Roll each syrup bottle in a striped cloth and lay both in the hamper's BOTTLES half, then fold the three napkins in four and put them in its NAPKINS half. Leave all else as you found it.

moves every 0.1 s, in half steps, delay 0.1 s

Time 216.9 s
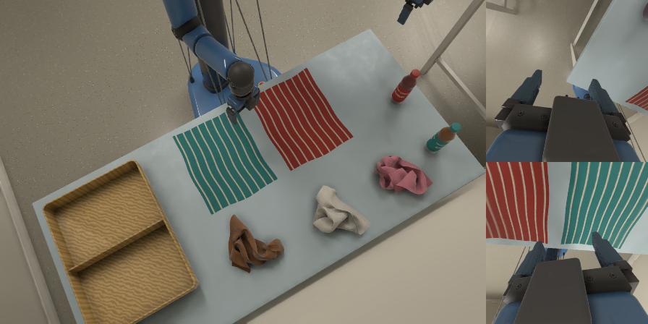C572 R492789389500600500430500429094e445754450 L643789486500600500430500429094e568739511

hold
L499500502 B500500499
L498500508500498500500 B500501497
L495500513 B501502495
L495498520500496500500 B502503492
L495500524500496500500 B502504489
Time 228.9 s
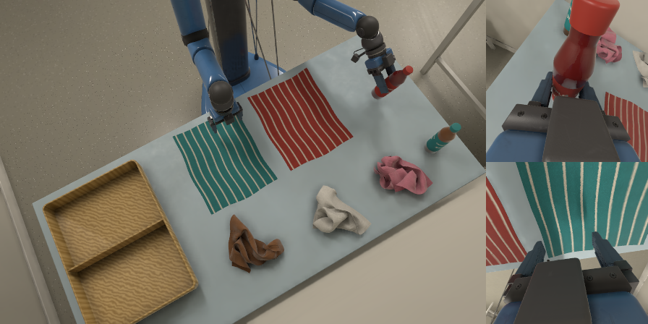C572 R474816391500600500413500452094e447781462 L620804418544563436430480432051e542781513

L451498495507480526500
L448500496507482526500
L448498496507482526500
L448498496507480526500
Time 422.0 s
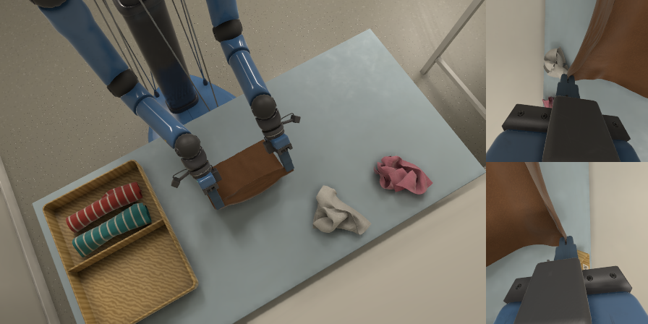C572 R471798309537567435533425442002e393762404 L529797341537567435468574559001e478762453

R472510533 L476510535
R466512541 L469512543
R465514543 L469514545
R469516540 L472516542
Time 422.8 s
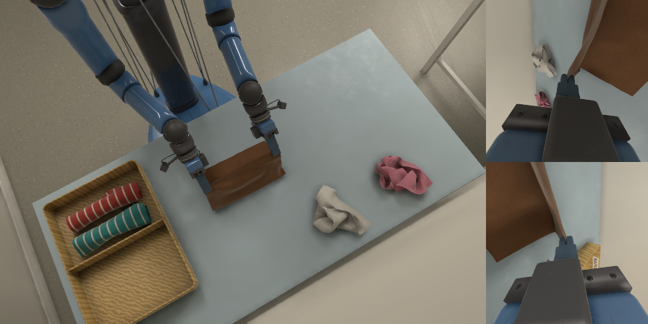C572 R460804324537567435533426442002e381765416 L519804357537567435468574559001e471765469

R482520531504500502500 L485520530504500502500
R486520529 L485522530
R484522528502500501500 L483522529
R484524528502500501500 L484522528502500501500
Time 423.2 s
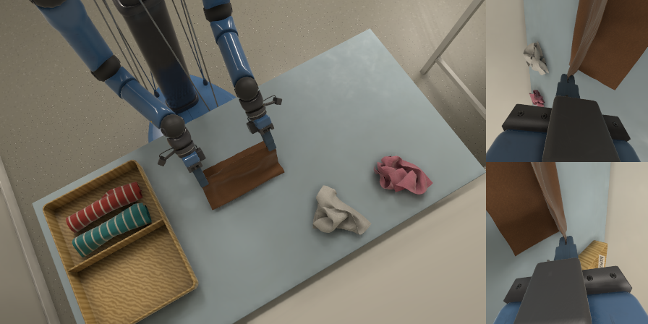C572 R456809331536569437534427440002e375765421 L514809364536568437467573560001e469765477

R483526529504500502500 L486524529504500502500
R485526530505500503500 L485526530504500504500
R485526530505500503500 L482528531504500504500
R483528529503500504500 L484528528505500503500
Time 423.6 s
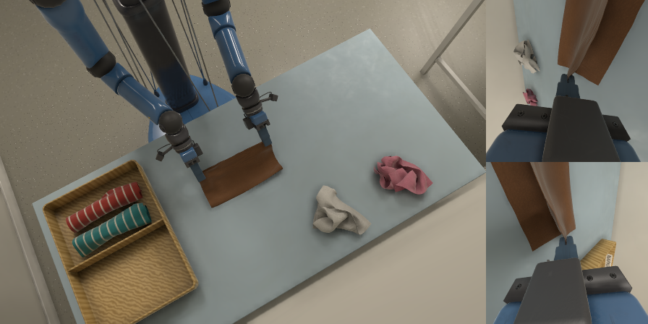C572 R453814337535571438534429438002e372765424 L511814369535571438465571562001e467765481

R485528526503500504500 L486528524
R490526520504500502500 L490526520504502502500
R494526513504500502500 L493526514
R495524506504500502500 L496524507504500502500
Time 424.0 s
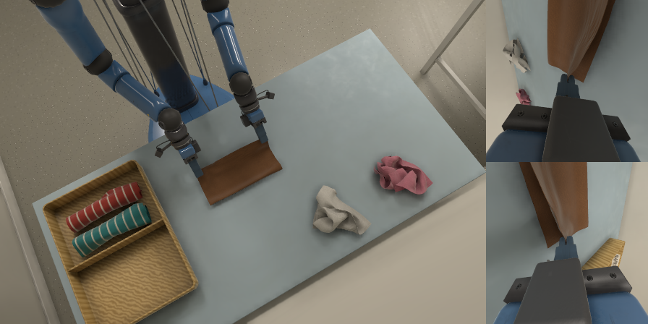C572 R450820342533573440536431437002e369765426 L509820374533573440465569564001e466764485

R496522503 L498522504
R499522502 L499522502
R499518502502500501500 L499518502
R499512502 L499512502502500501500
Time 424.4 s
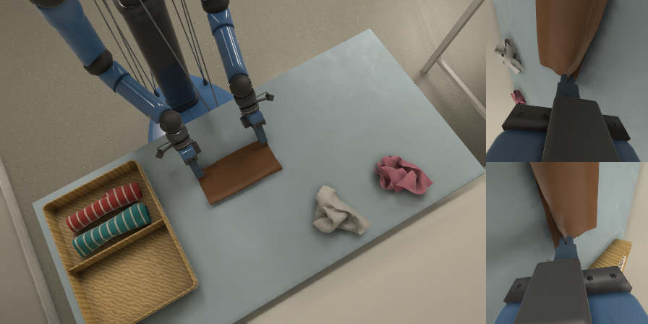C572 R450825343533574441536432436002e369765426 L508825375533574441464568565001e466764485

hold
R500502500 L500502500
hold
hold
R501496498500500500513 L501496498500500500513
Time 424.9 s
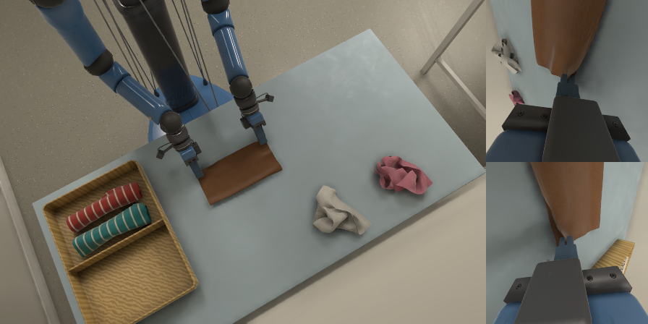C572 R450827343533574441536433435002e370765426 L508826375533574442464567565001e466764484

R503494495 L502494496
R503494495 L503494495
R502496496 L503496495
R504496497 L502496496
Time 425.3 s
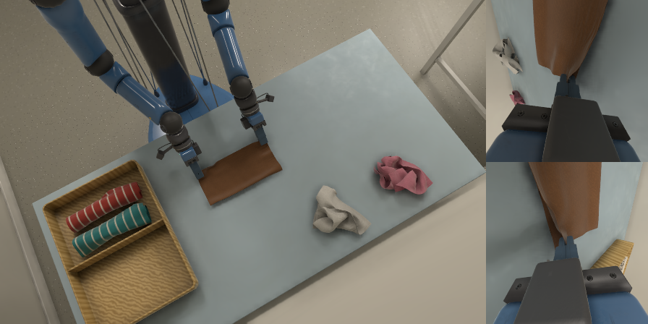C572 R450826342533574441536433435010e370765426 L509826375533574442464567565011e467764483

R503496499
R497494505 L497494505
R492494512 L494492513
R487492521 L488492519
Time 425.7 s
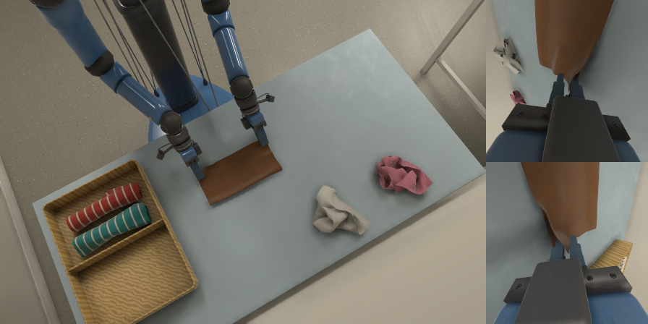C572 R450825342533574441536433435015e370765426 L509825375533574442464567565014e466764484

R486490524 L486492524
R487490525 L487490527
R486488524 L487488525
R481482520505500503500 L494480526505500503500
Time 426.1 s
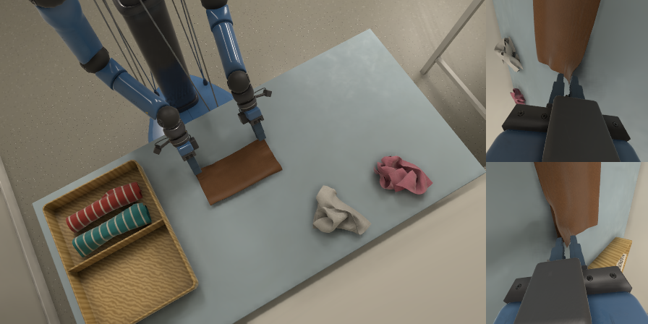C572 R447823348533574441536433435015e364764430 L506823380533574442464567565014e465763491

R477474515513500506500 L499474529513500506500
R472468511518500509500 L505468530515500510500
R469466509519500512500 L509466531517500511500
R471470508517500511500 L508470529518500509500
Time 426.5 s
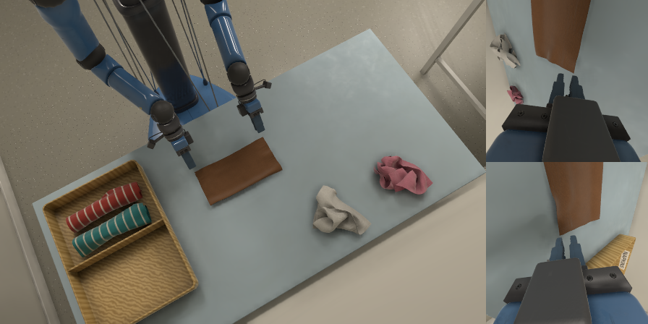C572 R441817351529581449540442429015e363763432 L506816387529581449461559571014e463763492

R477478506514500507500 L507478521516500508500
R487488503509500504500 L504488511
R497496501 L501494503
hold
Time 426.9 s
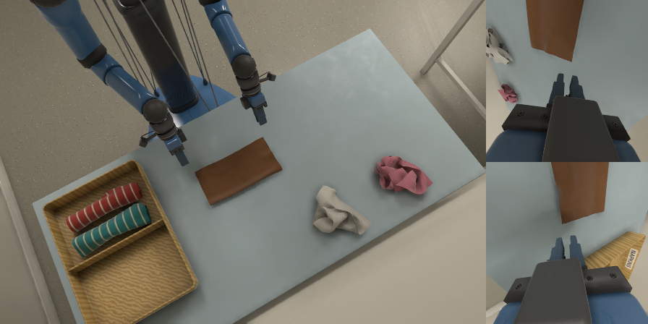C572 R437813352525587456542450425015e364764432 L507812390525586456458551575014e463763491

hold
R509496500503508499500 L507496499498492504500
R520492501506516496500 L517492497496486507500
R530488502511520496500 L525488495496482509500
